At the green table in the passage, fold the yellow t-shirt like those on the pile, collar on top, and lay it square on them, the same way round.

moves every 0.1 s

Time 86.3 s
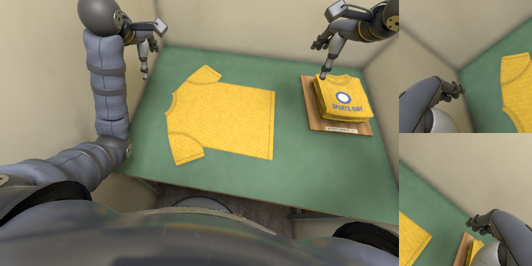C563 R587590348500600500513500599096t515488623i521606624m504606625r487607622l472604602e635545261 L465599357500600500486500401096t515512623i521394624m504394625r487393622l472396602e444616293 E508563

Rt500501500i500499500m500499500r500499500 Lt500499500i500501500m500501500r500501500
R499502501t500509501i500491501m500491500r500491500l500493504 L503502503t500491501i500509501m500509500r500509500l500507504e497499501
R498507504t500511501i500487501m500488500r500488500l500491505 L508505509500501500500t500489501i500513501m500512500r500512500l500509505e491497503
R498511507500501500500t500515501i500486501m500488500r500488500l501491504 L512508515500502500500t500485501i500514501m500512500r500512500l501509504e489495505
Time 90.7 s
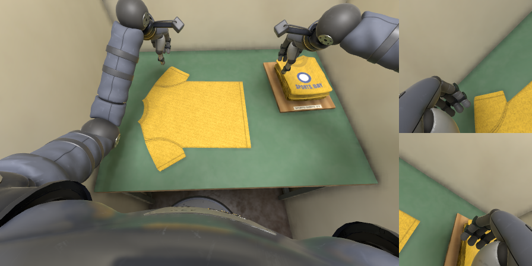C563 R572607363500600500510500600042t515518624i521576625m504575625r488576622l472578609e625552279 L472612380500600499484499401042t515482624i521425625m504425625r488424622l473422609e437609299 E508563

R491506507 L499505509
R483514514500499500500 L499510519501499500500
R478520519 L499514526
R476523521500499500500 L499517529
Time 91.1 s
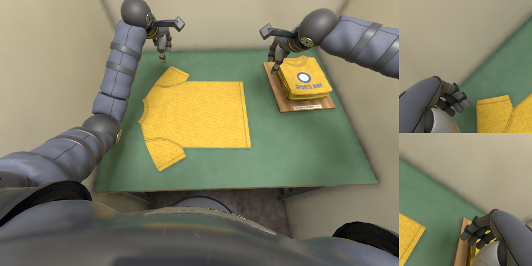C563 R565613370500600500508500600042t515518624i521576625m504575625r488576622l472578609e619554285 L472617389500600499485499401042t515482624i521425625m504425625r488424622l473422609e438607301 E508563

R474526521500498500500e475509523 L499520529
R474528521500498500500e473512522 L500522529
R476529520501498500500e473516519 L500524527e500488510
R478531518501498500500e474517516 L499526525501499500500e497488510
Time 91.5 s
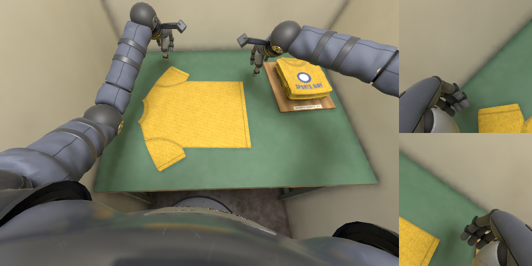C563 R554626379500600500505500600042t515518624i521576625m504575625r488576622l472578609e608560294 L472627401500600499485499401042t515482624i521425625m504425625r488424622l473422609e440603306 E508563

R481531516500498500500 L498527522
R484530514500498500500 L499527518
R488527511501498500500 L500526513
R491525507 L500524509501499500500
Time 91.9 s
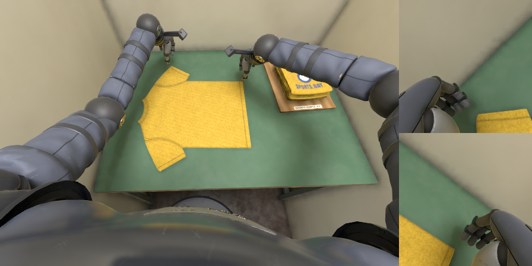C563 R548638384500600500502500600042t515518624i521576625m504575625r488576622l472578609e598567299 L471639408500600499486499401042t515482624i521425625m504425625r488424622l473422609e442599309 E508563

R494522505501499500500 L500520506
R496517504 L500517504
R498509502500499500500 L499510502
R499503500
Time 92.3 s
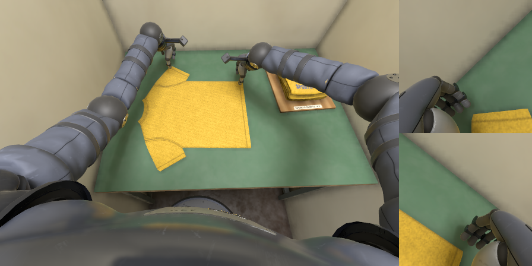C563 R546644386500600500501500600042t515518624i521576625m504575625r488576622l472578609e593572300 L471645410500600500486500401042t515482624i521425625m504425625r488424622l473422609e444599310 E508563

hold
hold
L500500500
hold
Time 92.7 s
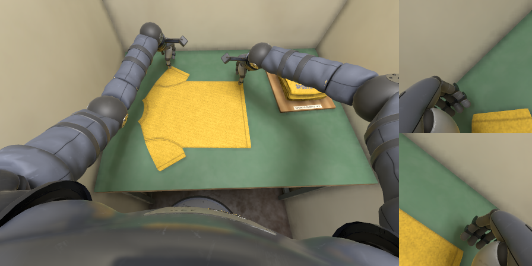C563 R546645386500600500501500600042t515518624i521576625m504575625r488576622l472578609e593572300 L471645410500600500486500401042t515482624i521425625m504425625r488424622l473422609e444599310 E508563

R500502500t500502500i500498500m500499500r500496500l500496500 L500502499500501500500t500497500i500502500m500501500r500501500l500501500
R500505500t501511498i500494499m500497499 L500504497500502500500t500493499i500504499m500502499
R500508499t500503500i500498500m500499500l500497500 L499508496500503500500t500498500i500502500m500501500
R500510499t500511498i500494499m500496499 L499511495500504500500t500502500i500499500
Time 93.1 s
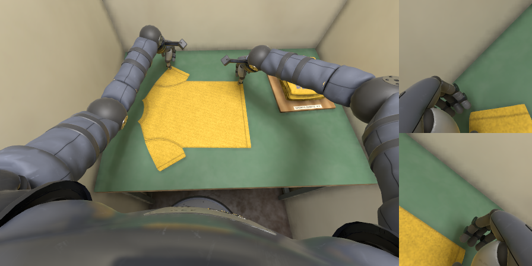C563 R546647386500600500501500600033t516524623i521572625m504573625r488572622l472574609e593573300 L471647409500600500483500401036t515478624i521427625m504426625r488425622l472423609e444600309 E508563

R500512500t499497501i500500501m500499500 L498513495500505500500
R500513500t500504500i500497500m500499500e495504501 L499513496500506500500i500499500
R500513499t500494502i500502501e495504501 L499513497500506499500
R500512500t500496501i500501500e496505499 L500512497500505499500
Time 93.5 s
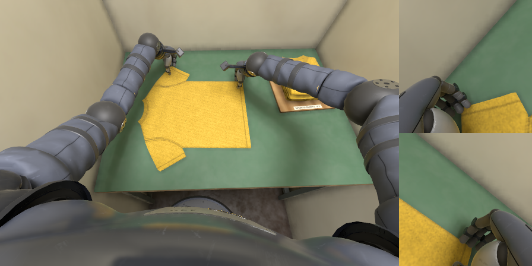C563 R546653386500600500501500600031t515525624i521571626m504572625r488572622l472574609e591575300 L470653407500600500474500403040t515481624i521426625m504426625r488425622l472423609e442601307 E508563

R500511500 L500511498500505500500
R500509500 L500509499500504500500
R500506499 L500505500500503500500
L500502500
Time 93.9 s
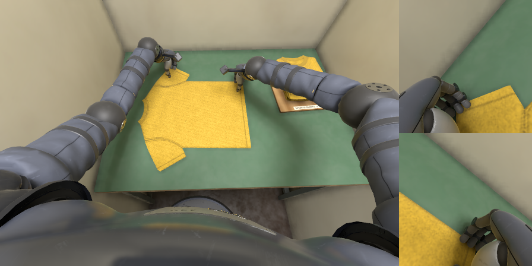C563 R546656386500600500501500600034t515522625i521571626m504572625r488572622l472574609e589578300 L470656407500600500469500405040t515481624i521426625m504426625r488425622l472423609e442601308 E508563

R500500500
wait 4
L501501499
hold
hold
Lm500499500
Rt500500499
hold
R500501500 L500502499
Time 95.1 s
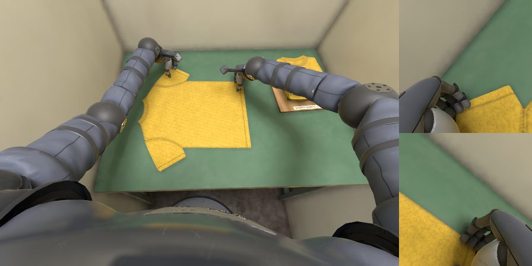C563 R546656386500600500501500600035t515522624i521571626m504572625r488572622l472574609e589578300 L471657407500600500469500405040t515481624i521426625m504426625r488425622l472423609e443601308 E508563

R500502500 Lt500500501
Rt500500501 L500503500
Li501500501
hold
hold
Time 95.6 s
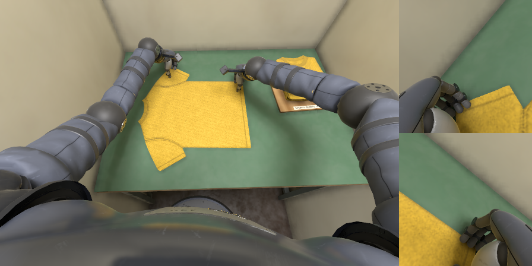C563 R546657386500600500501500600034t515522625i521571625m504572625r488572622l472574609e589578300 L470656407500600500469500405040t515480625i521426626m504425625r488425622l472423609e443601308 E508563

R500502499t500502500i500498500m500498501r500498500l500498500 L500503498t500498500i500502500m500502500r500502500l500503500
R500502498t500505499i500497499m500499500r500494500l500494500 L499502497t500494499i500504499m500501500r500507500l500507500
R500501498t501515496i500492498m500497499 L499502497t501485497i500510498m500504499l500507500
R500501498t502525493i500487497m500494498r500495500l500495500 L499502497t502476493i499515496m500506498r500505500l500505500
